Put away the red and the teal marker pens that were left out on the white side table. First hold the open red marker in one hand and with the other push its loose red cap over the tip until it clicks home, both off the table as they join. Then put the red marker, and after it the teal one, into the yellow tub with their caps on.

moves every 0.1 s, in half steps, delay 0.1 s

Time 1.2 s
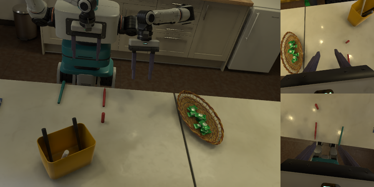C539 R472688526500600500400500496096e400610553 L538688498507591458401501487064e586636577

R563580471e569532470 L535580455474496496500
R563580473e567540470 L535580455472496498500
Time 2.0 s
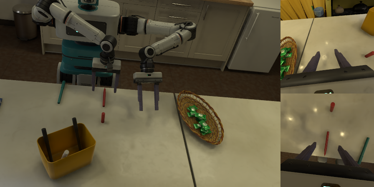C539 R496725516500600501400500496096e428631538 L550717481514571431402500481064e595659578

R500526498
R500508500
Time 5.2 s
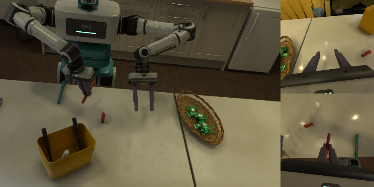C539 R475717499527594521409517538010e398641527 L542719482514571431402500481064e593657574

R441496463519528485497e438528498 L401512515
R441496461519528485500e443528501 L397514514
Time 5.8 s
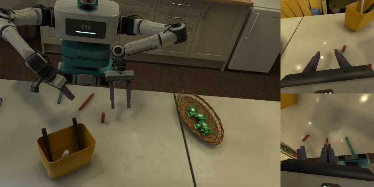C539 R460717490544585527423520561000e381649527 L518722486514571431402500480064e577650552

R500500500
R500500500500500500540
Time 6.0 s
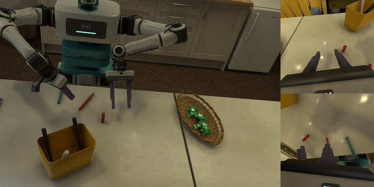C539 R461717490544586527423520561000e381649527 L518722486514571431402500480064e577650552

R504502503498498502540 L508498501
R507506507495496505540 L518496501
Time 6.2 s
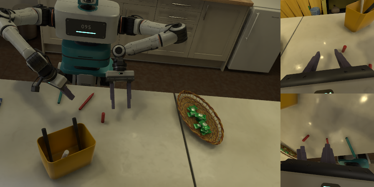C539 R461717490544586527423520561000e381649527 L518722486514571431402500480064e577650552

R514512516490494513540 L534494501
R521520523485492518540 L552490502
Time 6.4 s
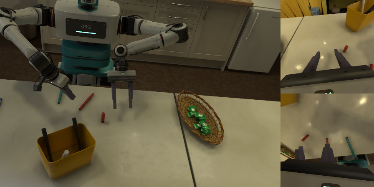C539 R462718491541588525422520559006e382648527 L521721486514571431402500480064e579651554

R526522528482490524540 L550490504
R528522531482488526540 L534492501
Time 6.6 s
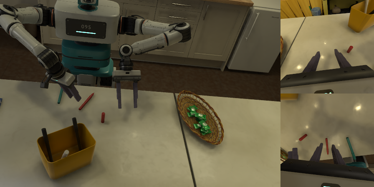C539 R464720494533592521418517555049e385645528 L527720486514571431402500480064e583652559

R528522529482486526539 L518496501
R526522528480486525500
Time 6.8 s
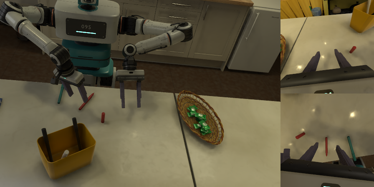C539 R468722498522596516414512550088e390641528 L530719486514571431402500480064e586653563

R526522528480488523500 L502500500
R524520526482490522500
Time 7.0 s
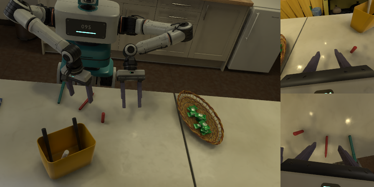C539 R471725501512599509411507544096e397638529 L530720486514571431402500480064e587653564

R519516521487492518500e556478515
R512510514490494511500e541484512
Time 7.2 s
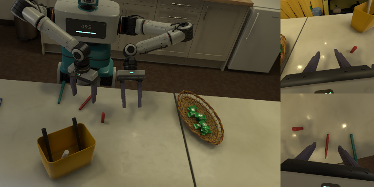C539 R473727504504600503409502541096e405635530 L530719486514571431402500480064e587653564

R507504507495496505500
hold
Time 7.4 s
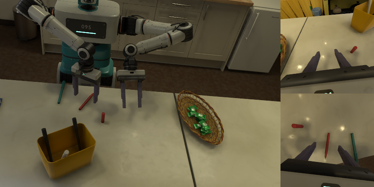C539 R474728505500600500408500539096e409633532 L530720486514571431402500480064e587653564

hold
R500512500
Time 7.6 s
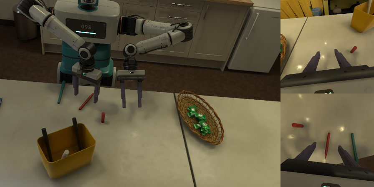C539 R474728505500600500408500539096e410633532 L530719486514571431402500480064e587653564

R500524500
R500534500
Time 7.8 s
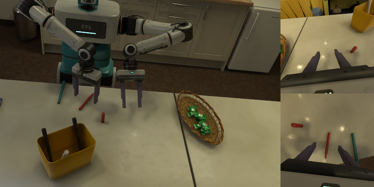C539 R474730505500600500408500539096e410633532 L530719486514571431402500480064e587653564

R500538500500498500460
R500528500500498500460
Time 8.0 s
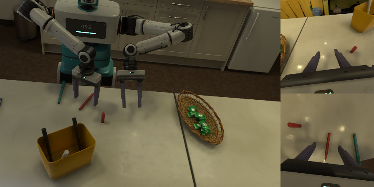C539 R474734505500600500408500539096e411635531 L530719486514571431402500480064e587653564

R500516500500500500460
hold
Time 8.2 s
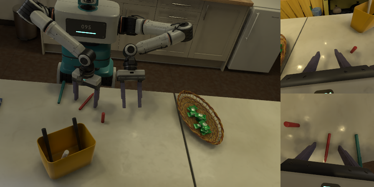C539 R474737505500600500407500538096e411637530 L530719486514571431402500480064e587653564

hold
R500500500500500500460
